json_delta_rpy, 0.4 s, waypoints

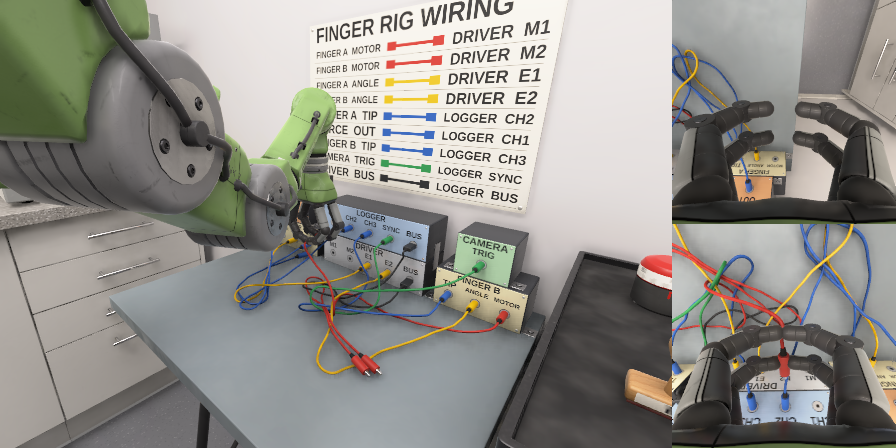R 554 51 110, 0 0 -100, 0 100 0, 0, tips 19 -7 130, 18 5 131, -18 10 129, -18 -11 129. L 477 313 140, 0 0 -100, 0 100 0, 20, tips 18 18 131, 18 -18 130, -18 -19 131, -18 18 130. Base. Camera 86 -402 370, 73 61 -32, 65 -76 1

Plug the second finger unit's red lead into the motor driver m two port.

{"right": {"position": {"x": 0.1, "y": 0.1, "z": -4.0}, "thumb": {"thumb_x": -0.2, "thumb_y": 17.9, "thumb_z": -14.1}, "index": {"index_x": 0.0, "index_y": -26.1, "index_z": -22.3}, "middle": {"middle_x": 0.0, "middle_y": -24.8, "middle_z": -17.3}, "ring": {"ring_x": 0.0, "ring_y": 25.1, "ring_z": -17.3}}, "left": {"position": {"x": 0.0, "y": 0.0, "z": -5.0}, "thumb": {"thumb_x": 0.1, "thumb_y": 0.7, "thumb_z": 0.2}, "index": {"index_x": 0.0, "index_y": 0.3, "index_z": -0.1}, "middle": {"middle_x": 0.0, "middle_y": 0.1, "middle_z": 0.1}, "ring": {"ring_x": 0.0, "ring_y": 0.0, "ring_z": -0.1}}, "base": {"forward": 0.2, "left": 0.0, "turn_left": 0.0}}
